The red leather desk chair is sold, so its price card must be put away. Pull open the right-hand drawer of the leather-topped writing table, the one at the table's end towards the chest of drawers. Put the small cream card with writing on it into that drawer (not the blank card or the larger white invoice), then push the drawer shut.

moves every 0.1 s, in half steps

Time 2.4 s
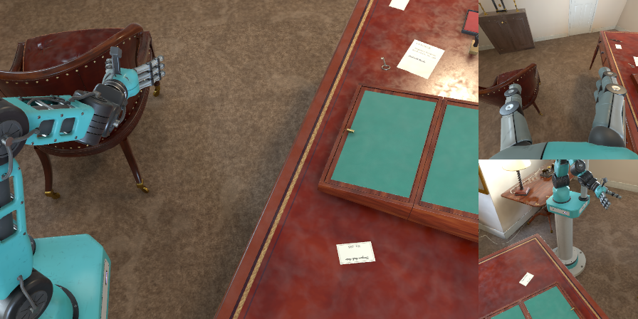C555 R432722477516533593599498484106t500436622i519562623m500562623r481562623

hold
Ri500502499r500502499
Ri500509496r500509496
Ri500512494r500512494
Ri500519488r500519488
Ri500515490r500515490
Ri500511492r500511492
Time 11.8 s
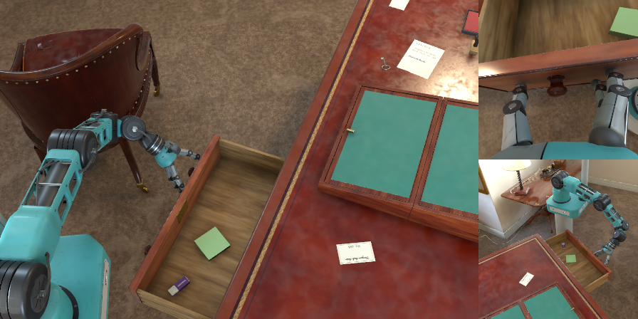C555 R451839479570568476459511410101t500442624i519569620m500558625r481563623

Ri500489504
R498494502t500496498i500488505
R493480505500496500500i500488505
R487454504498492500500t500503499i500491502m500497499r500496500
R482426501494488499500t500505500i500494500m500496500r500495500
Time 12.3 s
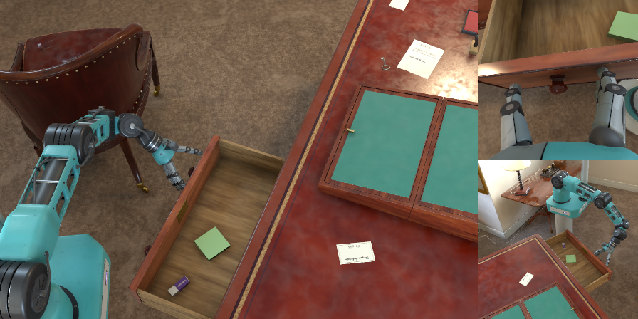C555 R449835480570568477461510409106t500437622i519559624m500561624r481562623

R492408489492486499500t500507500i500495499m500493500r500492500
R513408471490484500500t500509500i500493499m500492500r500491500
R540422454489484498500t500510500i500491500m500490500r500490500
R563454446489484498500t500509500i500490500m500490500r500490500
R581472441489484498500t500507500i500489500m500490500r500489500
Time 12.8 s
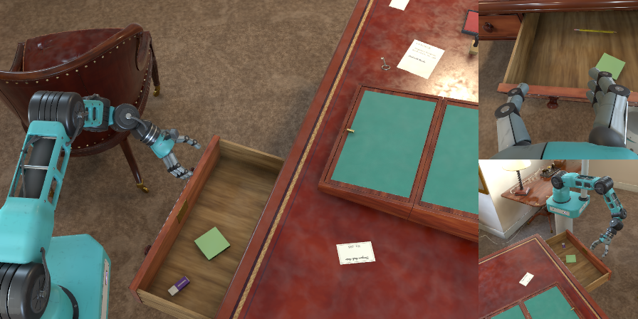C555 R456814472574565482475503403085t500449622i519547623m500548624r481548623

R585482440489484498500t500506500i500489500m500489500r500489500
R586484438490484500500t500506500i500489500m500490500r500489500
R587486440490484500500t500507499i500495500m500490500r500491500
R587484440489484498500t500508499i500495500m500489500r500490500
R587486440489484498500t500509500i500495500m500496500r500495500
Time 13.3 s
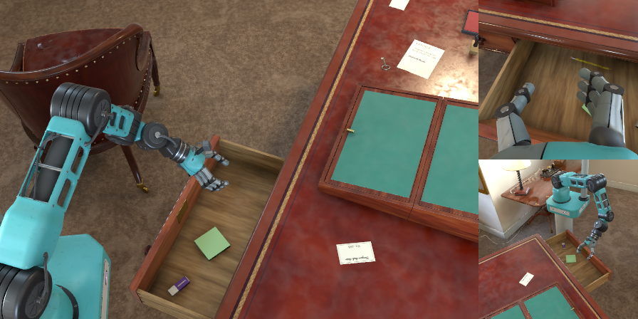C555 R480810455577562488490493401061t500458622i519535623m500533624r481533623

R587486440491484497500t500510500i500492500m500495500r500495500
R587488440491484497500t500510500i500495500m500495500r500495500
R587490440490484500500t500509500i500495500r500495500
R589492439490486500500t500510500i500495500m500494500r500494500
R587492442491486497500t500511500i500495500m500494500r500494500
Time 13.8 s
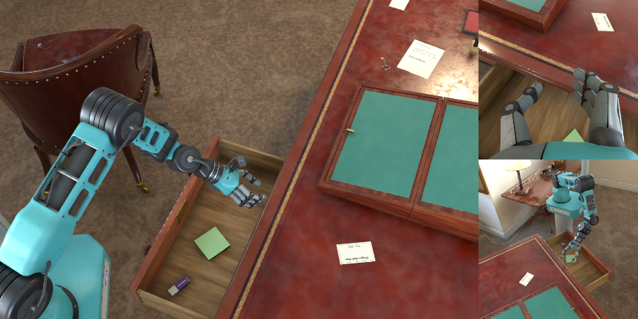C555 R503807440580560494504485401042t500470622i519527623m500527624r481526624

R589492439491484497500t500506500i500495500m500494500r500495500
R587494440492484499500t500506500i500494500m500494500r500495500
R588496437492486499500t500504499i500498499m500497499r500498499
R589498439491486497500t500512496i500494498m500493498r500493498
R589500439491486497500t500503500i500497500m500499500r500498500
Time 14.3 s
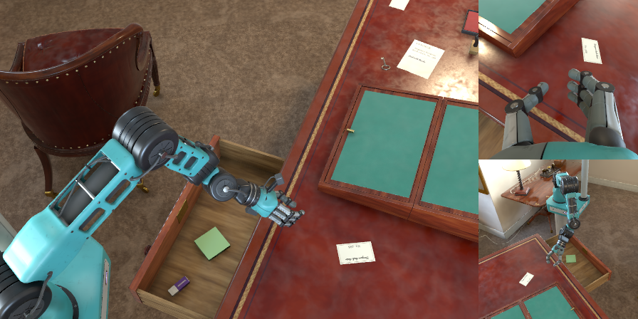C555 R528805423581558500517476404025t500479621i519521623m500519623r481519623

R587502440492486499500t500507498i500497499m500496499r500497499
R588502437492486499500t500497501i500500501m500501501r500501501
R585502442494486499500
R585502442494486499500t500497501
R572502450494488499500m500501500
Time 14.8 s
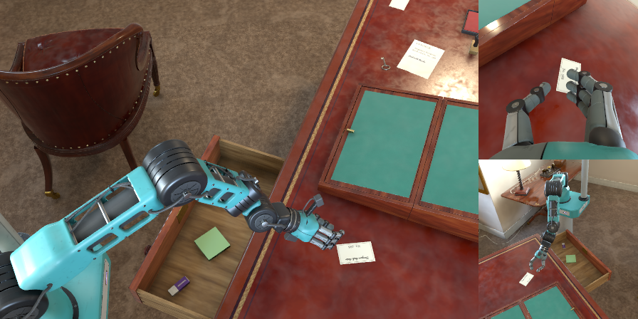C555 R549805409581558505527470408022t500481621i519519623m500518623r481518623

R552502462496492499500
R529500481498494498500
R511500494
R502500498
hold
hold
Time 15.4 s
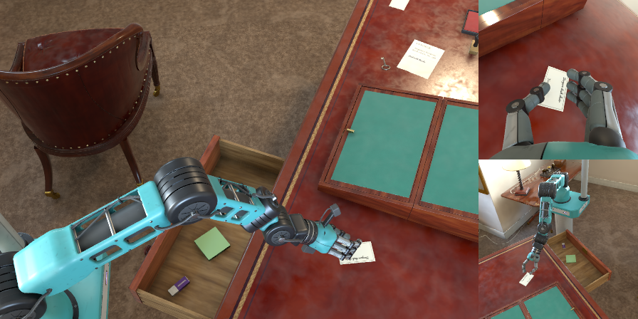C555 R559805402582557508532467411024t500480622i519519623m500519623r481519623

R513504502
R525508502
R543514502500502500500
R558516504
R565520502
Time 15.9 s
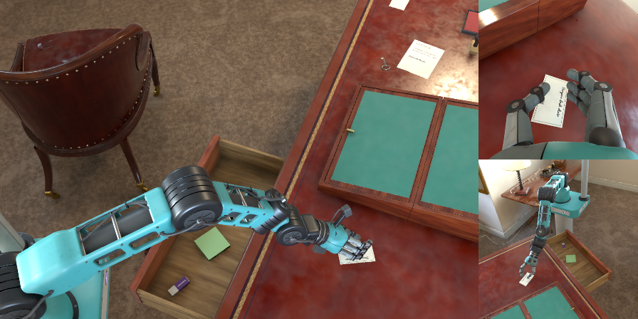C555 R567808403582557507531467411024t500480622i519519623m500519623r481519623

R563520501500502500500
R549526501
R533530502
R516526501
R506520501
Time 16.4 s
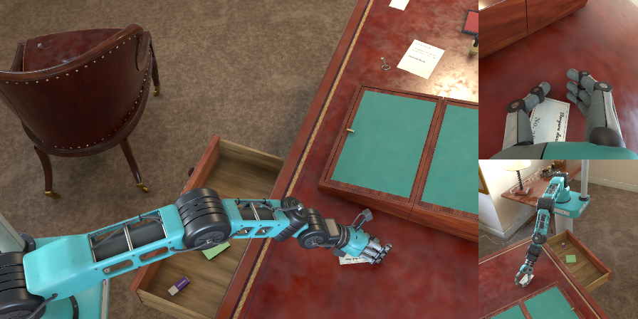C555 R579815403582558507531467411024t500480622i519519623m500519623r481519623

R502510502
hold
R500508500
Rt500499500
R498508500
R492508501
